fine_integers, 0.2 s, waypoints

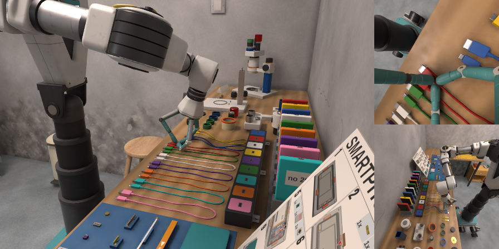R 355 66 -18, -33 0 -94, 94 0 -33, 6, tips 0 -12 164, 6 3 166, -9 3 166. Base. Camera 611 -766 409, -23 90 -36, 97 25 -1
35488,6644,-1846,-20388,-20346,3507,585,0,-1176,16364,579,262,16588,-939,302,16583,0,0,0

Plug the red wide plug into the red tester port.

35263,6597,-1872,-20480,-20233,3610,0,0,-957,16456,83,98,16440,-336,141,16425,3,2,0
